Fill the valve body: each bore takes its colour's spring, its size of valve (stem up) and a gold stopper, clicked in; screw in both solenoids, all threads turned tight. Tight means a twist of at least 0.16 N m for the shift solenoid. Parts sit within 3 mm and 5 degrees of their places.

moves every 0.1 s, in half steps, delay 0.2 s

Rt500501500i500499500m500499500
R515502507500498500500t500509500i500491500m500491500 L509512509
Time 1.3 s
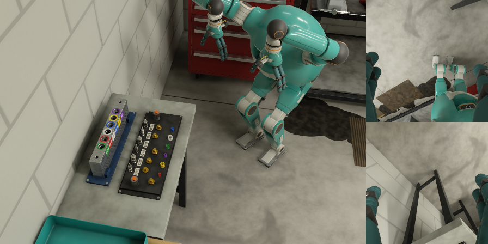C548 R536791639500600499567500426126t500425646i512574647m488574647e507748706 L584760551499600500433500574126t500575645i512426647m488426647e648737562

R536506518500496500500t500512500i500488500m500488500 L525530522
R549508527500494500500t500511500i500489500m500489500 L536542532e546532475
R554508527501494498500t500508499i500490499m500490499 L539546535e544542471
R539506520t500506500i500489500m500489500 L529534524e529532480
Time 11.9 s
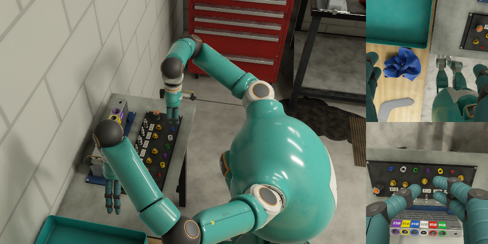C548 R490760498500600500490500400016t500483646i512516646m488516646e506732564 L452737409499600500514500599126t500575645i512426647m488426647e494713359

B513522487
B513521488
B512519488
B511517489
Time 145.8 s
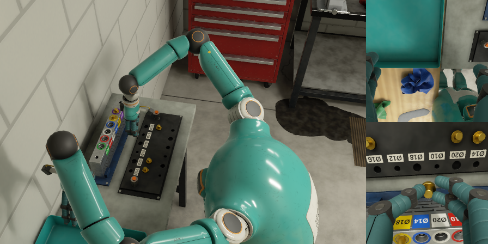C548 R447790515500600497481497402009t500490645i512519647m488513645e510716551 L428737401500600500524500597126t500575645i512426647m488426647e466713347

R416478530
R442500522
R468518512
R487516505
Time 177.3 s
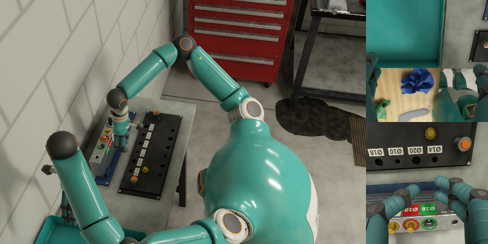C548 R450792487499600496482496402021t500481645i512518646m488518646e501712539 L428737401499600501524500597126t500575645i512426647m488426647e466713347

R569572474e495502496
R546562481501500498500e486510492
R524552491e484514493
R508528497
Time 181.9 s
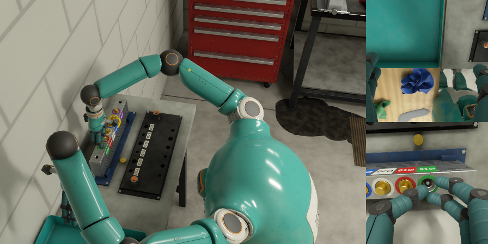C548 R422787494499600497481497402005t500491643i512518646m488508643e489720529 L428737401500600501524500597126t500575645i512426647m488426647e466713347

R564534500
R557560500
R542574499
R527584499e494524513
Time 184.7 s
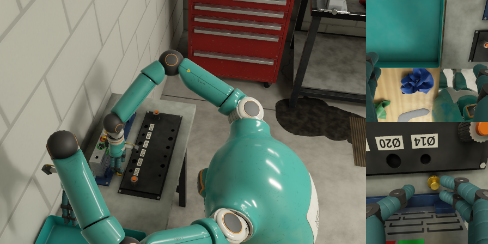C548 R438812485499600497481497402034t500474645i512525646m488525647e489724532 L428737402500600500524500597126t500575645i512426647m488426647e466713347

R500500500502502501500t500504500i500496500m500496500
R498502495502514501500t500505500m500495500
R497504488500526500500t500505500i500496500m500495500
R497504483500532500500i500496500m500496500
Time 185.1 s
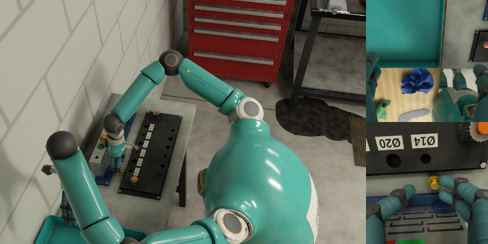C548 R438812484499600498477497403029t500477645i512523646m488522647e489723531 L428737401499600500524500597126t500575645i512426647m488426647e466713347

R498502484500532500500t500503499i500498499m500498499
R500502491500520500500t500501500i500498500m500499500
Rt500503500m500498500e500494496
Rt500505498i500497499m500496499
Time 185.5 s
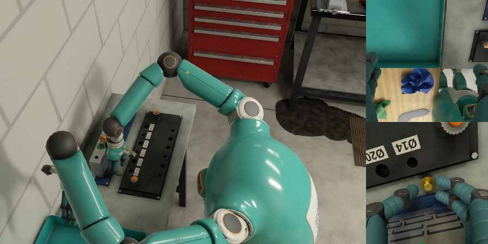C548 R437813481499600498458497409022t500481645i512520646m488519646e488723529 L428737401499600501524500597126t500575645i512426647m488426647e466713347

Rt500499500i500499500m500499500
Rm500501501
R500508500t500497501m500502501
R500518500i500500501
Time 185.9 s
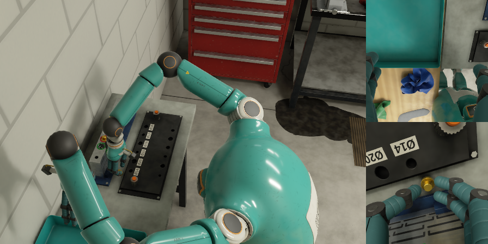C548 R437813481499600498458497409020t500481645i512518646m488518647e488722528 L428737401499600501524500597126t500575645i512426647m488426647e466713347

R502524501
R502522501
R502514501
hold
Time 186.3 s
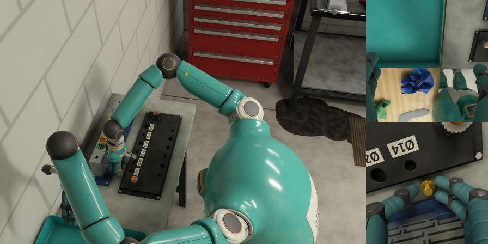C548 R437817481499600498458497409021t500481645i512519647m488518647e487725528 L428737401499600501524500597126t500575645i512426647m488426647e466713347

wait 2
Rt500506499m500493498
hold
Rt500506499m500493498
Rt500506499m500494498
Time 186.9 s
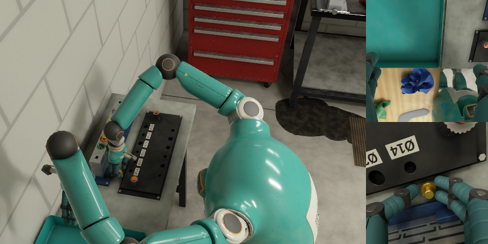C548 R437818481499600498458497409015t500484645i512518647m488514646e487725528 L428737401499600501524500597126t500575645i512426647m488426647e466713347

Rt500506499m500494497
Rt500505500m500494498
Rt500505500
Rt500505499m500494498
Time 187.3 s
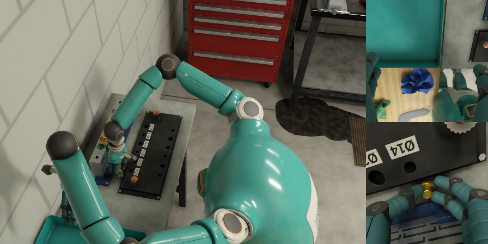C548 R437818481499600498458497409011t500488645i512518647m488512645e487725528 L428737401499600501524500597126t500575645i512426647m488426647e466713347

Rt500506498
Rm500493497
hold
hold
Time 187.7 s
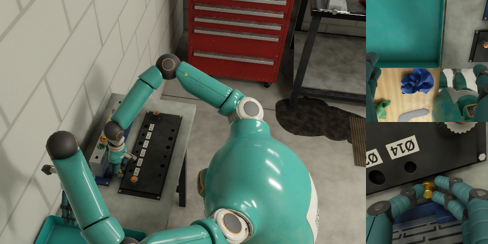C548 R437818481499600498458497409010t500489645i512518647m488513645e487725528 L428737401499600501524500597126t500575645i512426647m488426647e466713347

R500480500
R498458499
R497432501500494500500e518468504
R494416504500490500500e521462503
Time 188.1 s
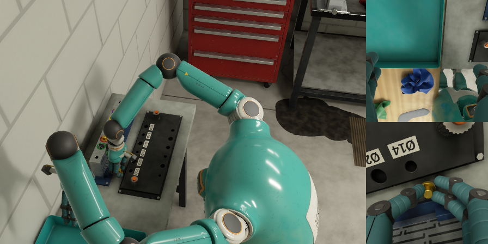C548 R437813481499600498458497409010t500489645i512518647m488513645e488723529 L428737401500600501524500597126t500575645i512426647m488426647e466713347

R487406509500488500500e521464503
R479408517500486500500e518472504
R466412526500486500500e511482500
R458426534500486500500e500494496
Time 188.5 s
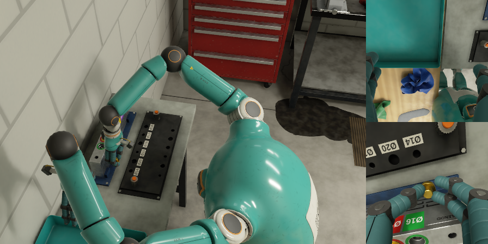C548 R435794483498600497466497406010t500489645i512518647m488513645e492716530 L428737401499600501524500597126t500575645i512426647m488426647e466713347

R445450543501488498500e491510491
R441476548500488500500e481522489
R458512534500486500500e484524493
R480530515500488500500
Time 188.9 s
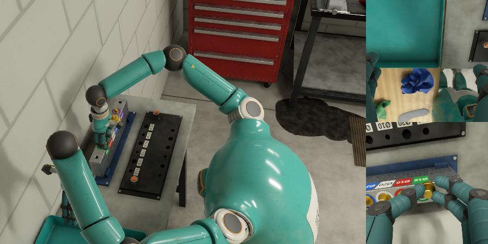C548 R423783493499600497477497403010t500489645i512518647m488513645e490717528 L428737401500600501524500597126t500575645i512426647m488426647e466713347

R494524504502492501500
hold
hold
R500510500503500499500
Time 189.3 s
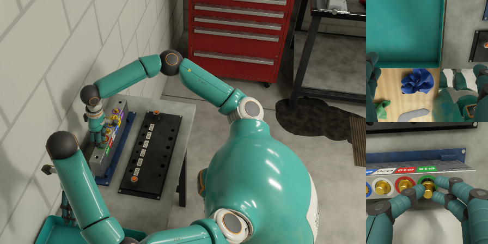C548 R421787494499600497482497402010t500489645i512518647m488513645e489720528 L428737401499600501524500597126t500575645i512426647m488426647e466713347

R498518499504500495500
R498522499
R498518499
R500512500
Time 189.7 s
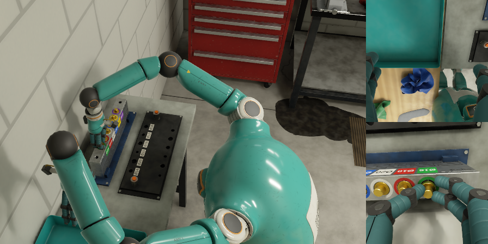C548 R421790494501600499482500402009t500489645i512518647m488512645e487722526 L428737401499600501524500597126t500575645i512426647m488426647e466713347

hold
hold
R500502500
Rt500497499m500503499
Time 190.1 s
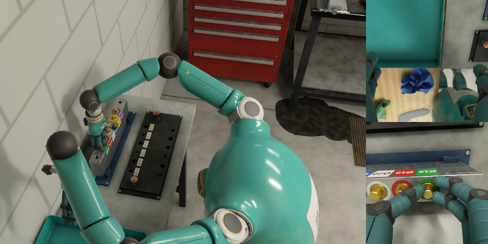C548 R421791494501600499482500402009t500489645i512518647m488513645e487722527 L428737401500600501524500597126t500575645i512426647m488426647e466713347

hold
Rt500497499
Rt500496499m500504500
Rt500494501m500505501
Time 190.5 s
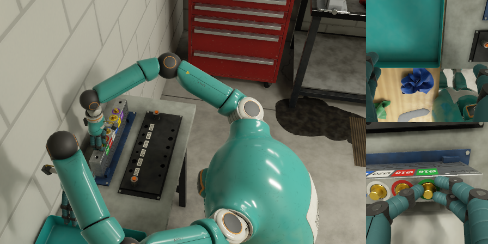C548 R421791494501600499482499402013t500486644i512518647m488515644e487722527 L428737401499600501524500597126t500575645i512426647m488426647e466713347

Rm500503501
Rt500497501
hold
hold
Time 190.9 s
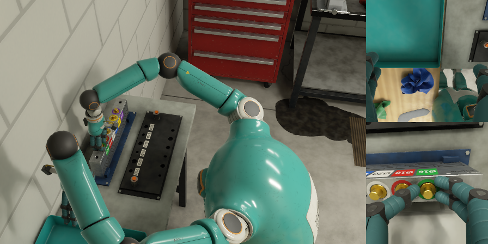C548 R421791494501600499482499402021t500481645i512518647m488519645e487722527 L428737401499600501524500597126t500575645i512426647m488426647e466713347

hold
R499482502497500503500
R498464499491500505500
R491468481
R485488465t500499500m500500501
R486504472
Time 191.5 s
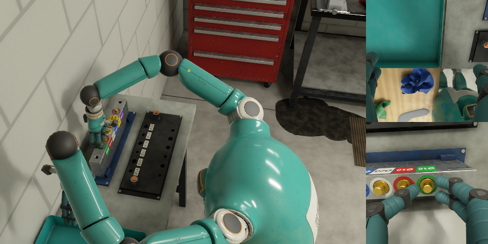C548 R420786493499600495482495402021t500481645i512518647m488519645e488721527 L428736401499600500524500597126t500575645i512426647m488426647e466713347

R493512490
R500518500m500500501e498502499
R502524501e500502500
R501530498t500499501
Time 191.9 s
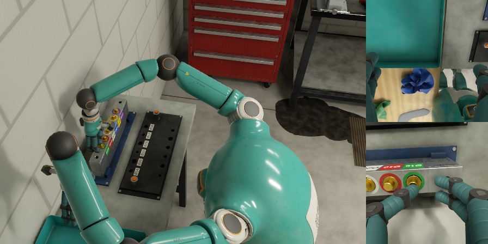C548 R419788489499600495482495402021t500481644i512518647m488519646e486722524 L428737401499600500524500597126t500575645i512426647m488426647e466713347

R501538498t500499501
R501538498
Rt500498502
hold
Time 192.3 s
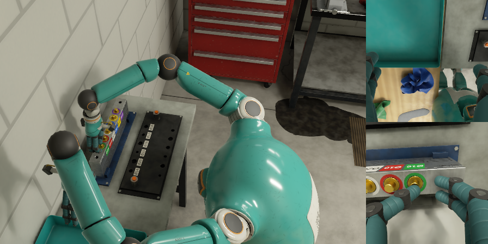C548 R419788490498600497481496402019t500483642i512518647m488519647e486722524 L429737401499600501524500597126t500575645i512426647m488426647e466713347

hold
R500514496t500490504i500506500m500505500
R501490494t500487504i500508500m500507500
R512458488t500486504m500506500
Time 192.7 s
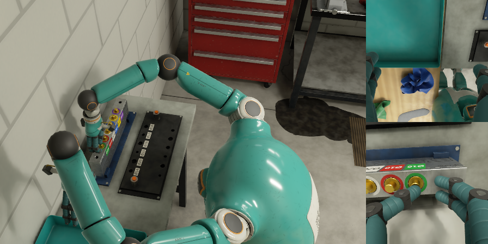C548 R419788490499600497481497402021t500482643i512519647m488520647e486722524 L428737401500600500524500597126t500575645i512426647m488426647e466713347

R528434482t500490502e523458504
R555452466500500500500t500499500e531448505
R574492452503500499500t500503499e527462512
R579522448e525474518
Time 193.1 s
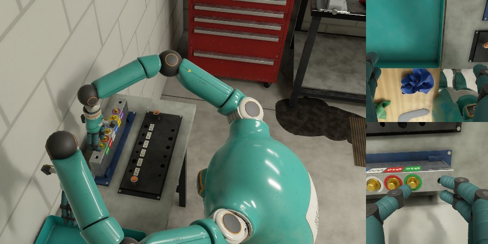C548 R427779484499600497482496402039t500470646i512526647m488526647e490715525 L428736401499600501524500597126t500575645i512426647m488426647e466713347

R576542449e514484508
R572550452503500499500
R568558456t500501500
R562568460
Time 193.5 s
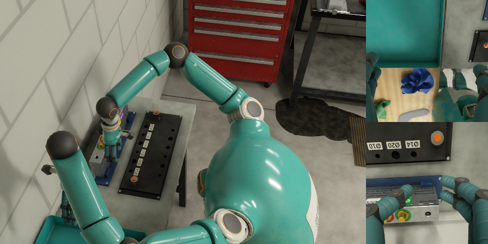C548 R443788473499600499482499402037t500472646i512526647m488526647e494711526 L428736401499600501524500597126t500575645i512426647m488426647e466713347

R550572468501500498500e487510485
R531566479e484512482
R513550491503500499500
R503526497
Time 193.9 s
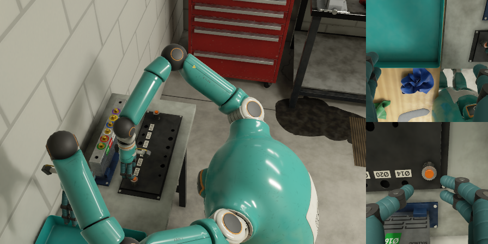C548 R452802467500600500482500402036t500473646i512526647m488526647e491712524 L428737401499600501524500597126t500575645i512426647m488426647e466713347

hold
R500500500
hold
R500504500
R500516500
R499530502
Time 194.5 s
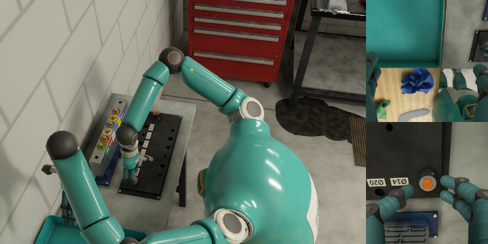C548 R453804467500600500482500402036t500473646i512526647m488526647e490714523 L428737401499600501524500597126t500575645i512426647m488426647e466713347

R499536502
R500534500
R500520500
hold
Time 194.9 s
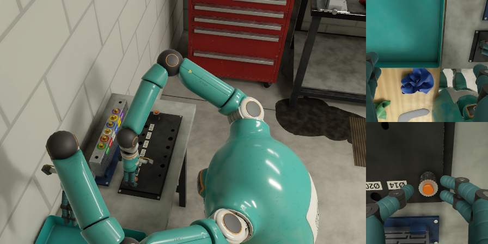C548 R453810467500600500481500402036t500473646i512526647m488526647e488717522 L428737401499600501524500597126t500575645i512426647m488426647e466713347

R500500500
hold
Rt500504500i500495500m500495500
Rt500505500i500494500
Rt500505500m500495500
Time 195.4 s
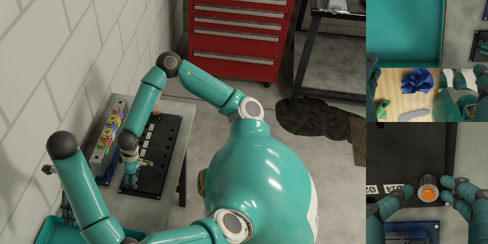C548 R453812467500600500482500402035t500474646i512525647m488525647e487718522 L428737401499600501524500597126t500575645i512426647m488426647e466713347

Rt500505500i500494500m500494500
Rt500505500i500494500m500495500
Rt500505500i500494500m500494500
Rt500502499i500498499m500497499
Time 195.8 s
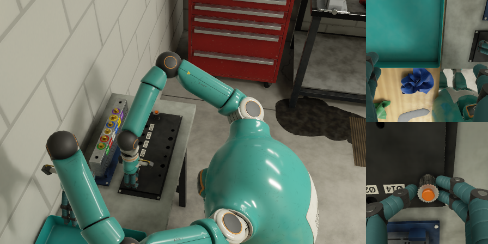C548 R453812467500600500482500402021t500480646i512518647m488519647e487718522 L428737401499600501524500597126t500575645i512426647m488426647e466713347

Rt500508496i500494497m500494497
Rt500514495i500490496m500490496
Rt500516494i500489496m500489496
R500496500i500489496m500489496
R500478500i500488496m500488496
